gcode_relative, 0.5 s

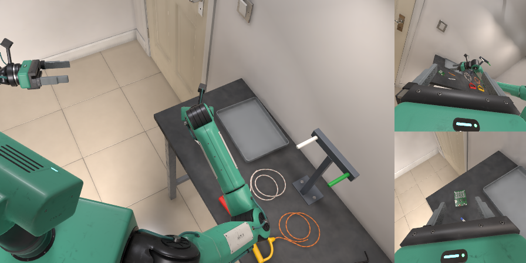R 693 -180 132, 64 16 -75, 26 -97 2, 72. L 564 212 375, 43 -90 -10, -80 -43 42, 110. Camera -52 -297 1159, 54 8 -84, 21 -98 5

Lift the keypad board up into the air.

T1 G91 G1 X23.7 Y14.1 Z-66.2 A0.6 B1.3 C-0.8 S72.0
T2 G91 G1 X0.0 Y0.5 Z-0.1
